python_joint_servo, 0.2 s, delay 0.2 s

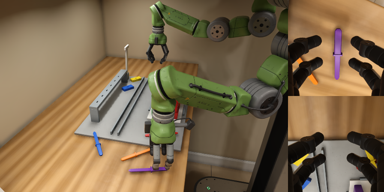R joints 14 -10 73 44 129 137 -65, 508 -303 108, 0 0 -100, -100 0 0, 32, tips 18 -24 147, 18 24 146, -18 24 147, -18 -24 147. L joints 29 -20 40 94 123 145 21, 374 358 46, 3 0 -100, -32 95 -1, 40, tips 19 28 146, 18 -28 147, -18 -28 146, -18 28 146. Torso joints 788. Base. Camera 297 865 549, 21 -85 -49, -97 -24 0
right.servo_j([0.244, -0.174, 1.274, 0.769, 2.244, 2.386, -1.142])
right.gripper.move(0.032)
right.move_thumb(0.018, -0.024, 0.147)
right.move_index(0.018, 0.024, 0.146)
right.move_middle(-0.018, 0.024, 0.147)
right.move_ring(-0.018, -0.024, 0.147)
left.servo_j([0.512, -0.357, 0.696, 1.636, 2.140, 2.538, 0.371])
left.gripper.move(0.040)
left.move_thumb(0.019, 0.028, 0.146)
left.move_index(0.018, -0.028, 0.147)
left.move_middle(-0.018, -0.028, 0.146)
left.move_ring(-0.018, 0.028, 0.146)
torso.move(0.788)
base.move(0.000, 0.000, 0.000)

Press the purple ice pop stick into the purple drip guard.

right.servo_j([0.243, -0.175, 1.275, 0.770, 2.243, 2.386, -1.142])
right.gripper.move(0.033)
right.move_index(0.018, 0.024, 0.147)
left.servo_j([0.521, -0.359, 0.685, 1.644, 2.152, 2.520, 0.375])
left.gripper.move(0.044)
left.move_thumb(0.019, 0.031, 0.147)
left.move_index(0.018, -0.030, 0.148)
left.move_middle(-0.018, -0.031, 0.147)
left.move_ring(-0.018, 0.031, 0.147)
